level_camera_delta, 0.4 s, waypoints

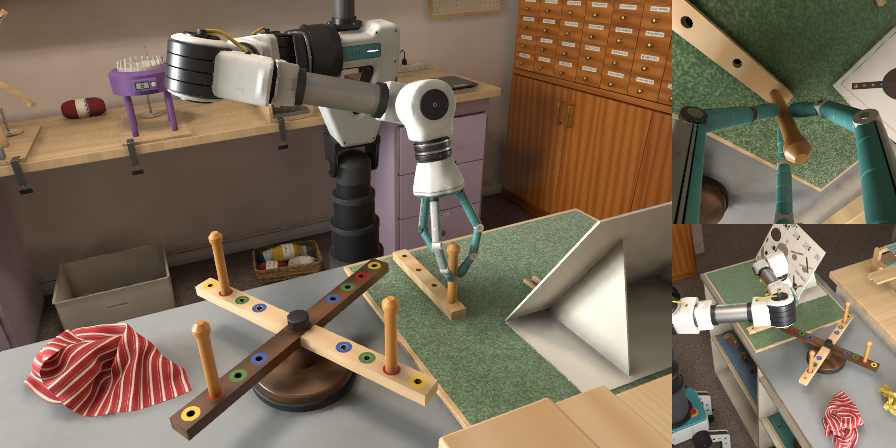R 174 499 766, 15 97 -21, 55 -26 -79, 10, tips 0 -12 197, 10 6 198, -10 6 198. Base. Camera 588, -3 46 89, 100 6 0

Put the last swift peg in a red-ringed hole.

R469443500493506496501t500516494i476486488m524486488
